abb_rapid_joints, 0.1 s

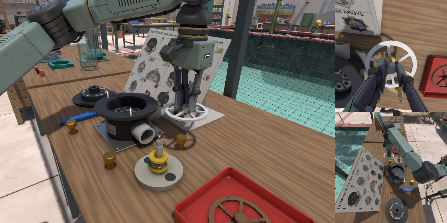R joints -32 117 79 88 63 101 113, 713 -148 133, 0 0 -100, 11 -99 0, 20. Torso joints 568. Camera 395 -466 331, 56 69 -45, 79 -62 3
MoveAbsJ [-32.4,116.8,78.9,87.8,63.3,101.0,112.9], vmax, fine, tool0;
g_MoveTo 20.1;
Set_torso [568.1];

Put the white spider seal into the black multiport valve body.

MoveAbsJ [-40.5,116.3,72.5,94.1,61.3,104.0,107.8], vmax, fine, tool0;
g_MoveTo 16.5;
Set_torso [566.4];
